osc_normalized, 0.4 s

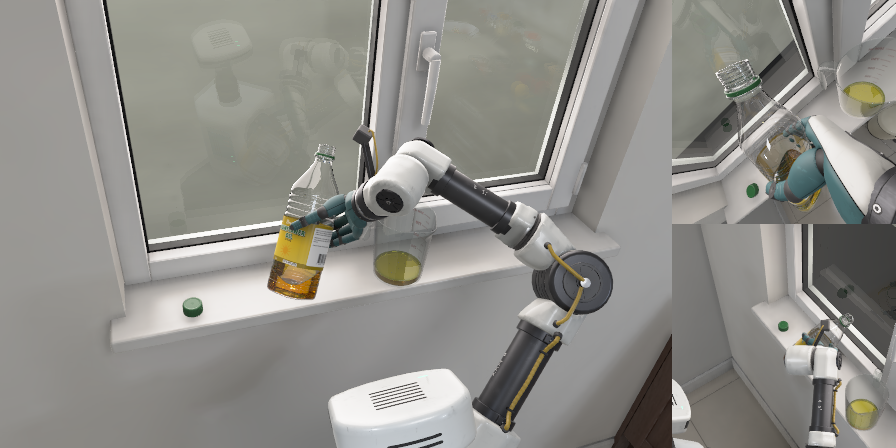R 433 -374 169, 78 39 -49, 5 -82 -57, 76, tips 14 7 124, 21 98 126, 4 97 125, -13 94 121, -27 91 108. Camera 37 360 771, 34 -74 -58, -89 -45 5

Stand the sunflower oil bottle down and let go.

[0.179, 0.007, -0.042, -0.367, -0.086, 0.241, -0.28, 0.000, 0.000, 0.000, 0.000, 0.000, 0.000, 0.000, 0.000, 0.000, 0.000, 0.000, 0.000, 0.000, 0.000, 0.000]
